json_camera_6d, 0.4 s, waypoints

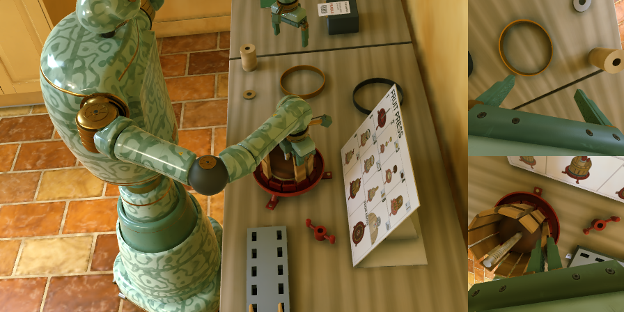R 178 9 1743, 14 56 82, 49 68 -55, 7. L 191 -400 2128, 14 66 74, -73 -43 52, 110. Base. Camera 1489, -13 -66 -74
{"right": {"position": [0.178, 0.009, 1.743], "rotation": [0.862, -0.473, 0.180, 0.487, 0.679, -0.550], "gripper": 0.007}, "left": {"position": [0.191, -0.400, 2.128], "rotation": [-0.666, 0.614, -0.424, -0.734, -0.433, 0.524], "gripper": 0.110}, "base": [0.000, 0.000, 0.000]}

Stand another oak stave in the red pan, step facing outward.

{"right": {"position": [0.178, 0.006, 1.751], "rotation": [0.868, -0.450, 0.212, 0.478, 0.637, -0.605], "gripper": 0.000}, "left": {"position": [0.191, -0.400, 2.128], "rotation": [-0.666, 0.614, -0.424, -0.733, -0.433, 0.524], "gripper": 0.110}, "base": [0.000, 0.000, 0.000]}
